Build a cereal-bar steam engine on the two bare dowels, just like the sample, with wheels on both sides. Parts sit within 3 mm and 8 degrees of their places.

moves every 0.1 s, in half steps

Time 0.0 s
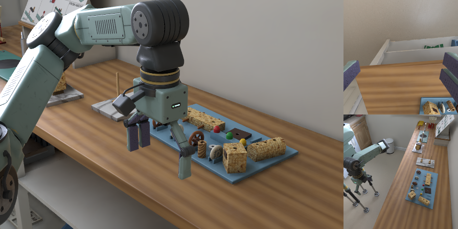C525 R498609435500600500438500579120e442574500

hold
B502502500
B507507500
B514513500
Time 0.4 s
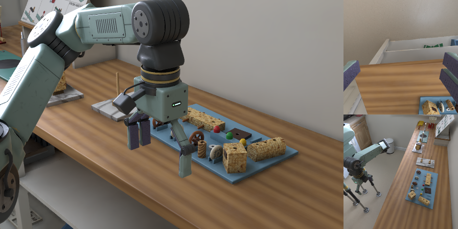C525 R498609437500600500438500579120e442574502

B521520500
B527525500
B532530500
B536534500
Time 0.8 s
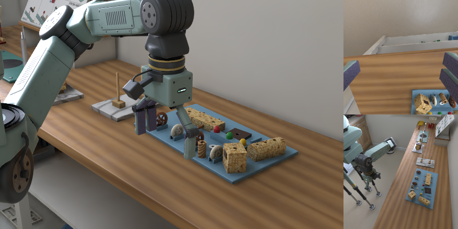C525 R501609454500600500438500579120e444574517

B540538500
B542540501
B542540501
B543540500
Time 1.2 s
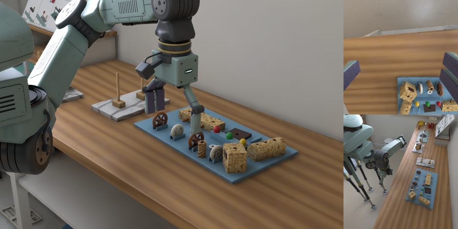C525 R504609479500600500438500579120e448574542

B541539500
B538536500
B534532500
B530528500
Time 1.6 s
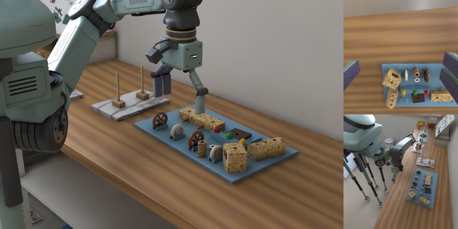C525 R508609501500600500438500579120e451574565

B524523500
B518517500
B511511500
hold
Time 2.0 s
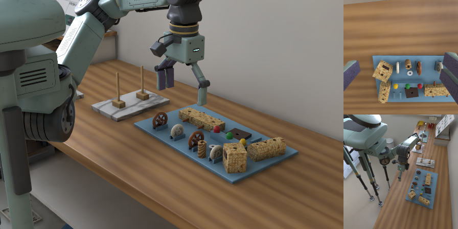C525 R509609511500600500438500579120e453574576

hold
hold
hold
hold
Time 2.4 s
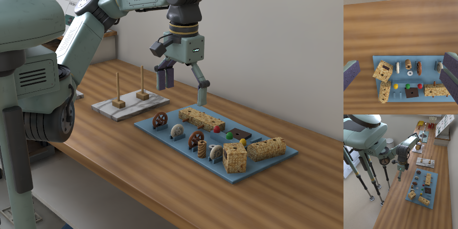C525 R509609511500600500438500579120e453574576

hold
hold
R501504506500496500460
R503508517500490500460
R507514528500482500460
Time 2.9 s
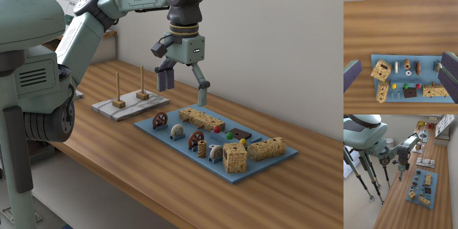C525 R509610512500600500435500576113e452575577

R509518536500474500460
R511522547500468500461
R511524554500464500500
R512526556500462500500
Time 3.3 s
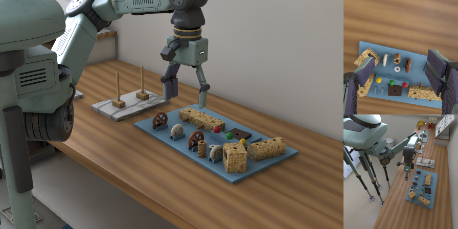C525 R512615522500600500420500560078e445576579

R513526555500462500500
R512526553502464499500
R512528556502464499500
R512526556500462500500
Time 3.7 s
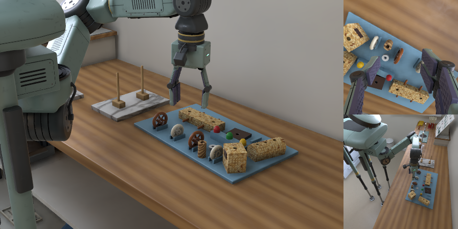C525 R514621534500600500406500535066e439578581

R513526557500462500500
R513526555502464499500e488522512
R512526553502464499500e495532515
R513526555500462500500
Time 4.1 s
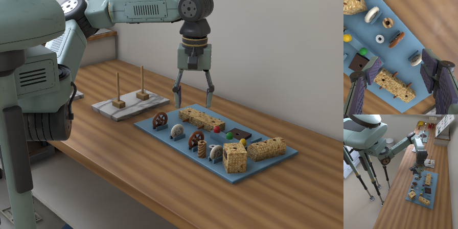C525 R517627546500600500400500507066e437583583

R512528556500462500500
R511526554502464499500
R512526556502462499500
R513526555502462499500
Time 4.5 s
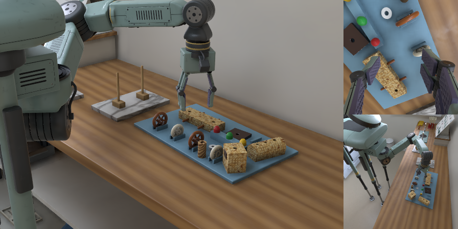C525 R520633559500600500402500478066e434584584

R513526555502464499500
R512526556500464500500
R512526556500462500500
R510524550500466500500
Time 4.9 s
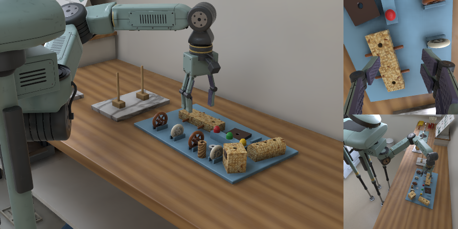C525 R523638571500600499413500451066e434586585

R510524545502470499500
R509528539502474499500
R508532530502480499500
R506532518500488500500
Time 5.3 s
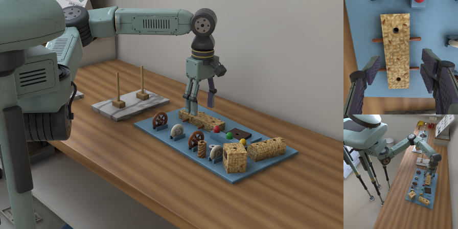C525 R525645579500600500424500435066e435588586

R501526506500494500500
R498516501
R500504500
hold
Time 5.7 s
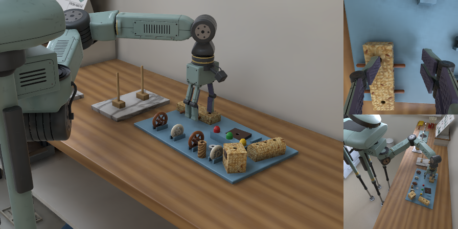C525 R525649580500600500426500433066e435590586

hold
R500500500
hold
R500498500
R499488503
R500476507
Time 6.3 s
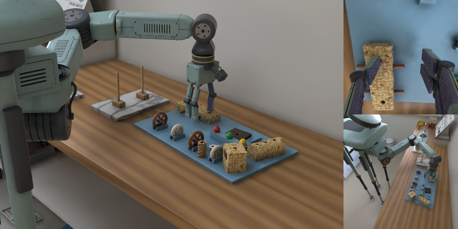C525 R525647581500600500426500433066e435590586

R498470520
R495472535
R493486548
R495502551
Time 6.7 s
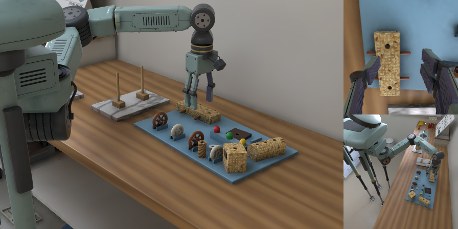C525 R524642587500600500426500433066e434588586

R496518549500502500500
R495528540
R496530525
R499524510
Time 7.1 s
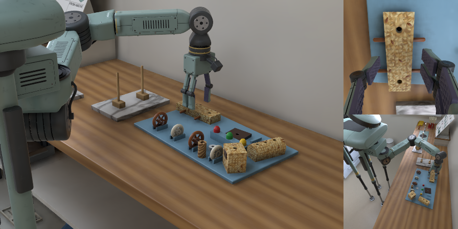C525 R523647596500600499425499434066e433592587

R501514502
R500504500
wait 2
R500500500
R500504500
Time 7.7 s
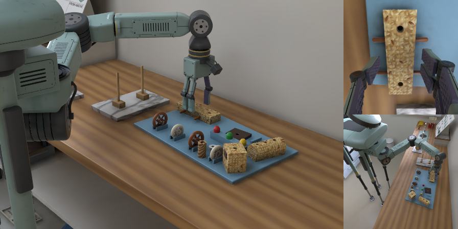C525 R523649596500600500425500434066e433593587

R500508500500498500500
R500508500
R500504500
R500504500
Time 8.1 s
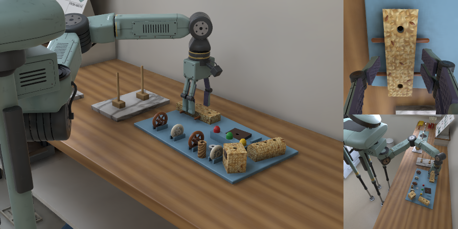C525 R523650596500600500426500433066e433593587

R500506500
R500508500
R500510500
R502510499
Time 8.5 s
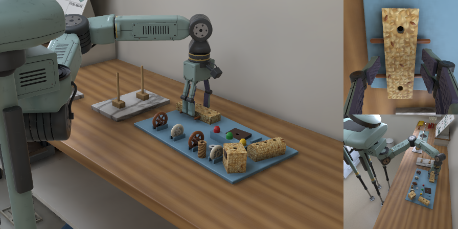C525 R523652596500600500426500433066e433594588

R502510499
hold
hold
hold
R500500500500500500475
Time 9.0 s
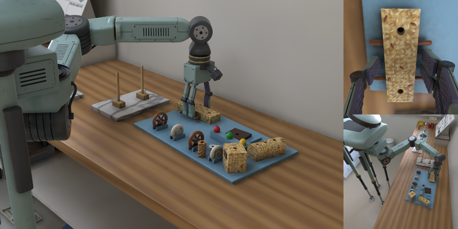C525 R523653596500600500426500433066e433595588

hold
hold
hold
hold
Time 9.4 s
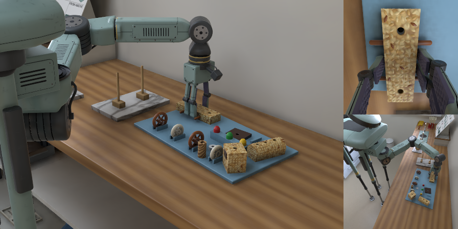C525 R523653596500600500426500433047e433595588

hold
hold
hold
hold
hold
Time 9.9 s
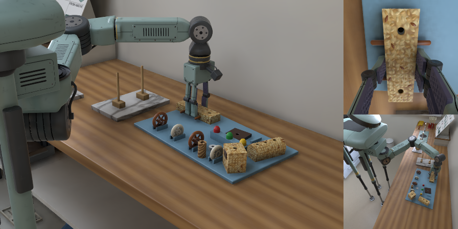C525 R523653596500600500426500433044e433595588

R500494500
R500484500
R498470501
R498458501500496500500
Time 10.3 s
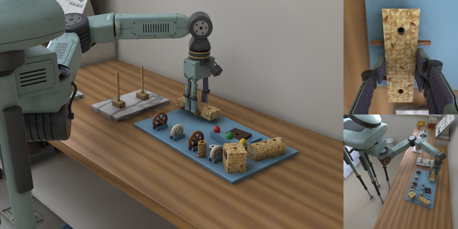C525 R523649596500600500426500433044e433593587

R494458501500488500500
R491466501500482500500
R488474503500476500500
R486480504500468500500
